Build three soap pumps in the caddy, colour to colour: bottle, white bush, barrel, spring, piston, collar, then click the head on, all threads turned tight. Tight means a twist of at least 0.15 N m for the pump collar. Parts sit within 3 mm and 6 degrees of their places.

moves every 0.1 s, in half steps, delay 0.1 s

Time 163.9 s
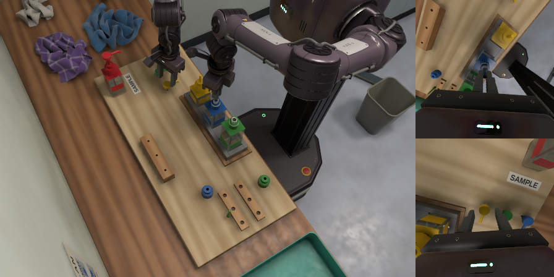C562 R471772454490599494422496562047e478664522 L513743419500600499550501587006e554643364

hold
hold
L503500501500500500511
hold
hold
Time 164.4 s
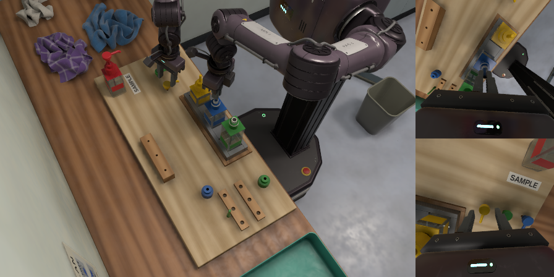C562 R471772454490599494422496562047e478664522 L513743419500600499550501587006e554643364

hold
L504498499
hold
L504496499
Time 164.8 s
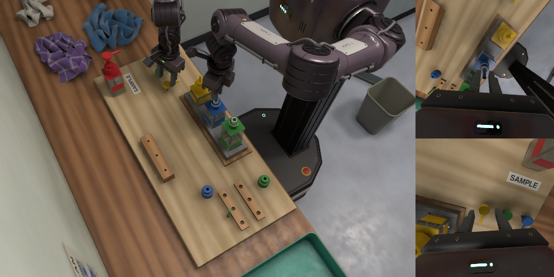C562 R471772454490599494422496562047e478664522 L513743419500600499550501587017e554643364

L502484499e504488501
L502468499501500502535e510480499
L503452495e518474496
L502442487500502500500
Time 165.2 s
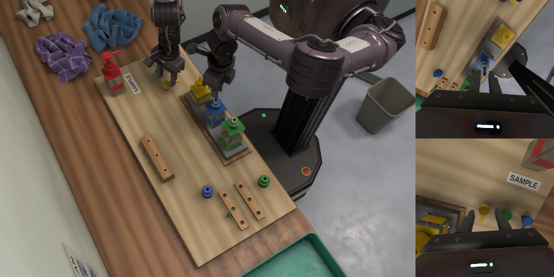C562 R471772454490599494422496562047e478664522 L513738419499600500550501586017e555641364

L501448470500506500500
L498464454502508499500
L498494442502510499500
L497520436500510500500
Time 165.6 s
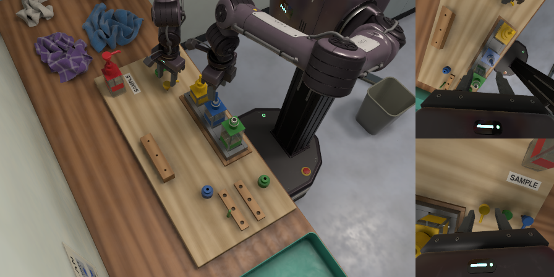C562 R471772454490599494422496562047e478664522 L513729411499600500554500584052e562636361

L496542428497512499500
L496558420500514500500e514522477
L494566414500516500500e515526474
L493564412498516501500
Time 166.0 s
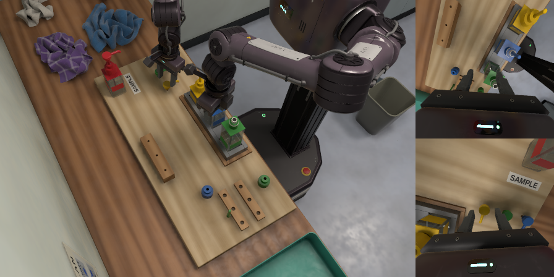C562 R471772454490599494422496562047e478664522 L511739395500600500562500578052e566639355

L496566413500514500500
L496566413500514500500
L493566412499516503500e509552474
L494564414499516503500e510566472
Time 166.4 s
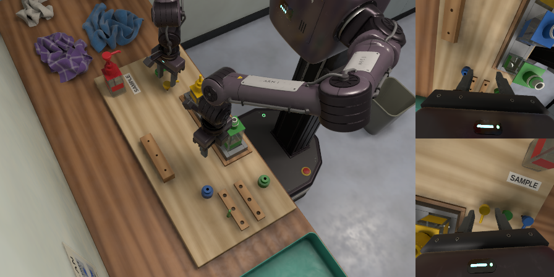C562 R471772454490599494422496562047e478664522 L509756373500600500572500569052e569650348

L496562420500514500500e503558482
L496556426500512500500
L496544447500510500500e493534498
L498532467498506501500e495534497
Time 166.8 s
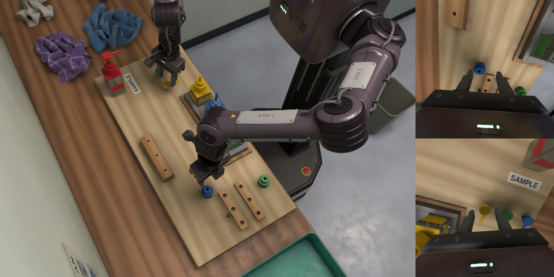C562 R471772454490599494422496562047e478664522 L508767358500600501578499563052e570658345

L502522485e499530496
L502512493e494514502
Le491504505
hold
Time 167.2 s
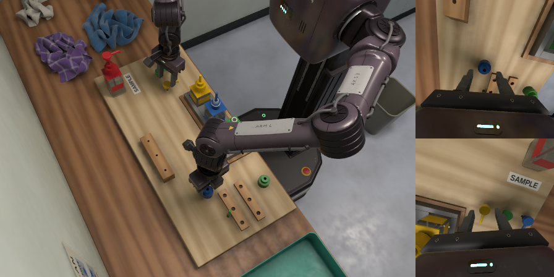C562 R471772454490599494422496562047e478664522 L507772354500600500579500561052e570663344

L501498502500502500500
L503500501
hold
hold
hold
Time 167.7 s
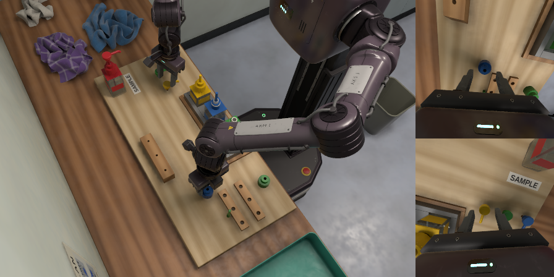C562 R471772454490599494422496562047e478664522 L507772355500600500579500561052e570663344

hold
L501498502
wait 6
L503504501
L503512501501498502500
L503520501
